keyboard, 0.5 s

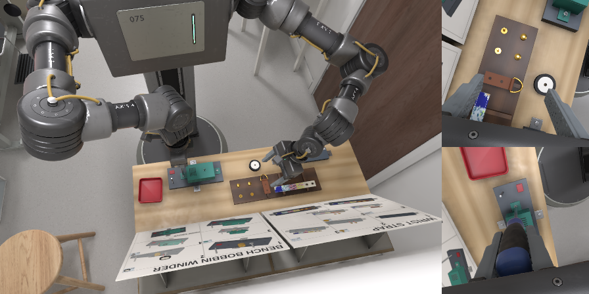R -85 833 359, 0 100 0, -12 0 99, 29. L 215 906 352, -41 91 -11, -26 0 97, 82. Base. Camera 1002, 5 90 44, 100 -5 0

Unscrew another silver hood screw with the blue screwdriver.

R> w2 q61 x27
